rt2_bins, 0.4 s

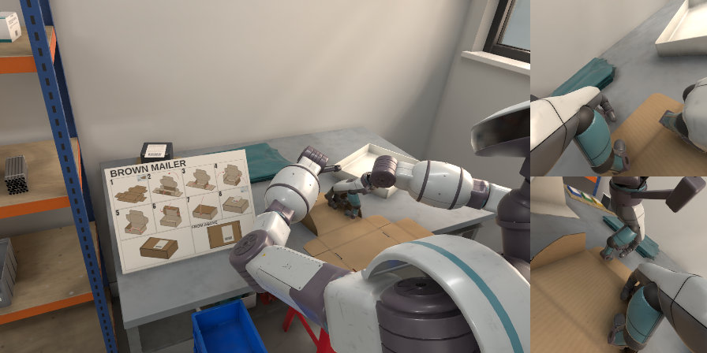R 799 -189 -2, 0 1 -100, 93 38 1, 18, tips 24 31 130, 26 85 131, 8 54 91. L 907 -70 6, -5 0 -100, -100 8 5, 24, tips 24 -27 133, 25 -90 135, 9 -54 93. Base. Camera -126 542 800, 79 -35 -51, -38 -92 6

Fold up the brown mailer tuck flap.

0 128 128 128 128 128 128 206 128 128 128 128 128 128 128 128 128 128 128 121 128 128 128 202 128 128 128 128 128 128 128 128 128 128 128 128
